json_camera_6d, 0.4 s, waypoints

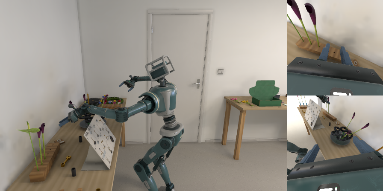R -214 -81 2117, -55 54 -64, -83 -47 31, 110. L -596 203 1373, -84 53 -14, -32 -27 91, 34. Base. Camera 837, 0 -96 -28
{"right": {"position": [-0.214, -0.081, 2.117], "rotation": [0.137, -0.695, -0.706, -0.826, -0.474, 0.306], "gripper": 0.110}, "left": {"position": [-0.596, 0.203, 1.373], "rotation": [-0.443, -0.801, -0.402, -0.324, -0.275, 0.905], "gripper": 0.034}, "base": [0.000, 0.000, 0.000]}

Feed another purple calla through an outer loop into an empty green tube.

{"right": {"position": [-0.213, -0.081, 2.118], "rotation": [0.137, -0.695, -0.706, -0.826, -0.474, 0.306], "gripper": 0.110}, "left": {"position": [-0.596, 0.202, 1.373], "rotation": [-0.443, -0.802, -0.402, -0.324, -0.275, 0.905], "gripper": 0.034}, "base": [-0.015, 0.050, 0.011]}
